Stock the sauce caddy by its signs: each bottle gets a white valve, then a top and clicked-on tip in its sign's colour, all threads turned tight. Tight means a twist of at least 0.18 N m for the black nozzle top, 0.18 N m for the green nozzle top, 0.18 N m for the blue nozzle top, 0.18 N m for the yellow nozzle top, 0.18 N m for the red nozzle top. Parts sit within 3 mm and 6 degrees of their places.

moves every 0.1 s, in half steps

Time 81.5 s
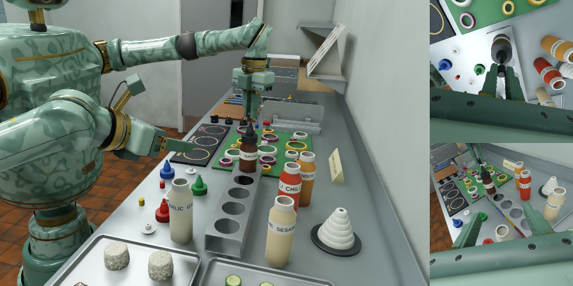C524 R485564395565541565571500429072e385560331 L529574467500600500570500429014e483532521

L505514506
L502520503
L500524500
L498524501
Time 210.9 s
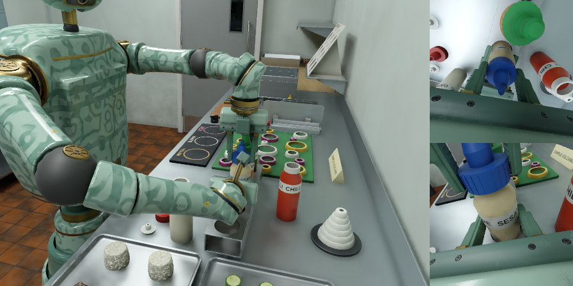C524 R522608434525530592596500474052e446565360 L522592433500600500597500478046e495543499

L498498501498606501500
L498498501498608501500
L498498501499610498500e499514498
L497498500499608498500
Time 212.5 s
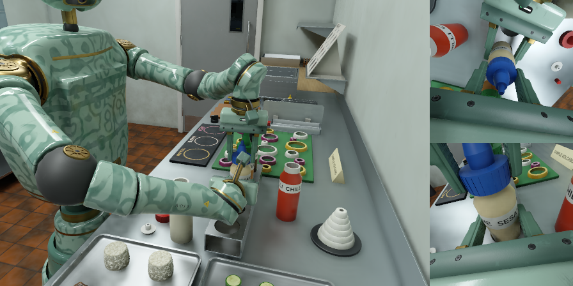C524 R522608434525530592596500474052e446564360 L521592433500600500403500523046e491559494

hold
hold
L499500498500492500500
L499498498500458500500
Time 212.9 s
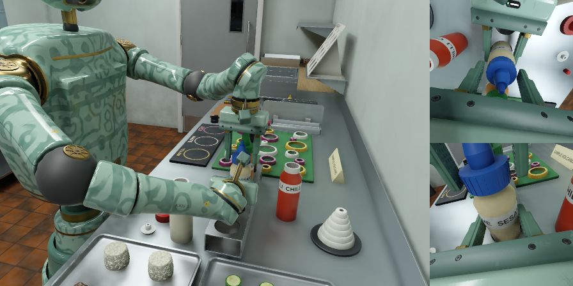C524 R522608434525530592596500474052e446565360 L522592433500600500405500531057e490559494

L498498501500420500500
L500498503500400500500
L498500501498398501500
L499500498498396501500
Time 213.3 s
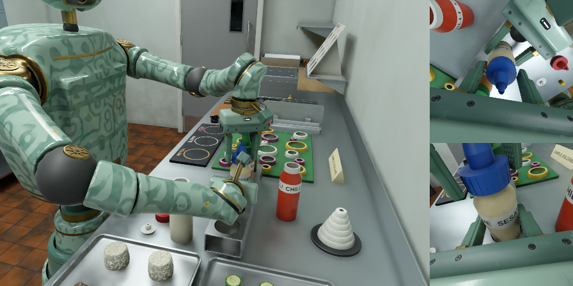C524 R522608435525530592596500474052e446564360 L521592433500600500406500467057e492556496

L500498500501396502500
L498498501501398502500
L498498501500398500500
L498498501500398500500
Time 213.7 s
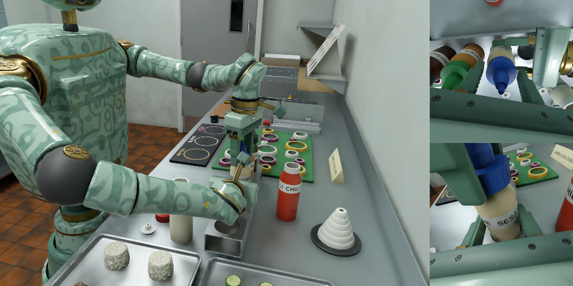C524 R522608434525530592596500474052e446565360 L521592433500600500453500411057e493552498

L500498500501396502500
L500500500501396502500
L500500500500398500500
L498498501500398500500
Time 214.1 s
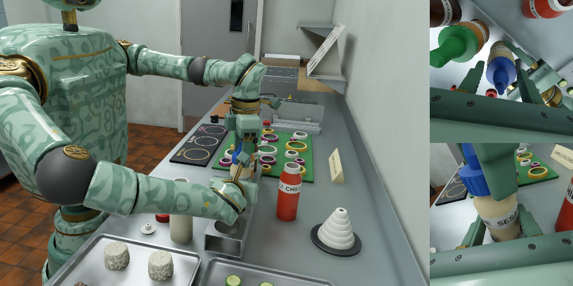C524 R522608434525530592596500474052e446565360 L522592433500600500528500404057e494548499

L498498501501398502500
L498498501501396502500
L499498498500398500500
L499500498500398500500
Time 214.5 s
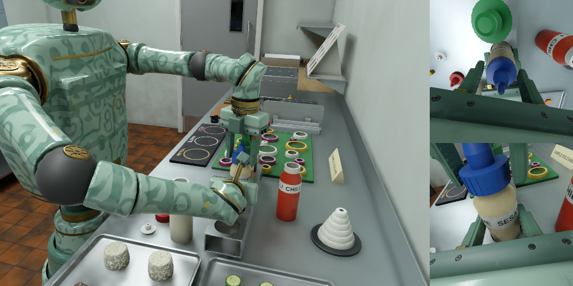C524 R522608434525530592596500474052e446565360 L522592433500600500586500449057e495544499

L498500501500398500500
L498498501501398502500
L498498501501398502500
L500498500500396500500
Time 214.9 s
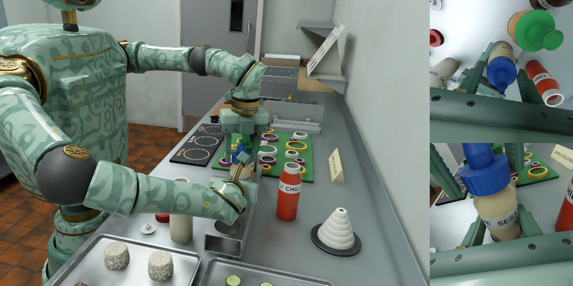C524 R522608434525530592596500474052e446565360 L521592433500600500598500521057e495540500

L500500500500404500500
L498498501500440500500
L498498501500478500500
hold
